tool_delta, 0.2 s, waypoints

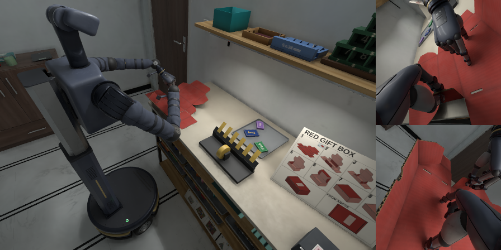R -98 792 1076, 14 99 4, -35 1 94, 62, tips 13 -4 124, 15 101 125, 6 44 73, -10 41 64, -22 39 58. L -107 740 1230, 26 96 10, -75 14 64, 0, tips 14 -38 124, 24 -48 125, 7 -52 125, -10 -42 56, -22 -42 51. Base. Camera 807, 2 67 74, 100 -2 0

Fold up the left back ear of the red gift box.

R499496513503500501499t502500500i500496501m500500500l501500499 L524504493502495506501t506467483i495514492m498516490r500498499l501500501
